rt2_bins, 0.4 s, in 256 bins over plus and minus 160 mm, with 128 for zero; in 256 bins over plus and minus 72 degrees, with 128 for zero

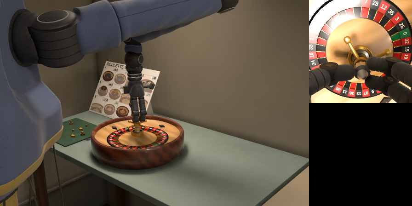R 596 -303 133, -3 -2 -100, -89 -46 4, 14, tips 0 -19 158, 15 17 160, -15 18 160. Base. Camera -903 -731 716, 93 22 -31, 22 -98 -3

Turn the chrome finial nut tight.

0 128 127 128 128 128 52 255 128 128 128 128 128 128 128 128 128 128 128 128
